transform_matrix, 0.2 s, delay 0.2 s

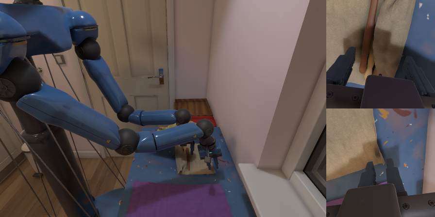R 665 -30 868, 24 0 -97, 97 0 24, 22. L 529 75 855, 0 1 -100, -100 -3 0, 87. Base. Camera 494 -612 1504, -7 87 -48, 100 6 -5
right matrix: 0.000 0.971 0.240 0.665 1.000 0.000 -0.001 -0.030 -0.001 0.240 -0.971 0.868; gripper: 0.022
left matrix: 0.034 -0.999 0.001 0.529 -0.999 -0.034 0.007 0.075 -0.007 -0.002 -1.000 0.855; gripper: 0.087
base: 0.000 0.000 0.000

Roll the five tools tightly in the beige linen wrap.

left matrix: 0.033 -0.999 0.002 0.529 -0.999 -0.033 0.006 0.075 -0.006 -0.002 -1.000 0.837
